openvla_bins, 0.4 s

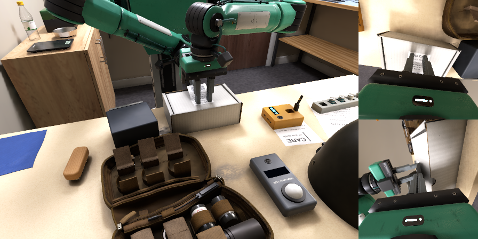R 52 -104 674, 24 76 -60, -1 62 78, 2. L 70 -61 631, 5 82 58, -97 18 -18, 24. Base. Camera 406, -5 -81 -58

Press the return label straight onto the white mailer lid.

128 127 129 128 128 128 38 128 128 128 128 128 128 55 128 128 128
